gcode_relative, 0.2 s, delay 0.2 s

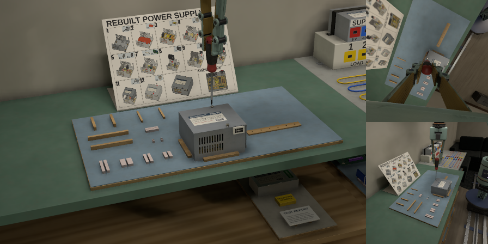R 938 -211 289, 2 -1 -100, -60 80 -2, 30. Base. Camera 914 1264 816, 7 -89 -46, -100 -6 -3

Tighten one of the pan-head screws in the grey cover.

G91 G1 X1.0 Y-0.5 Z0.7 A-0.1 B0.0 C17.3 S21.1
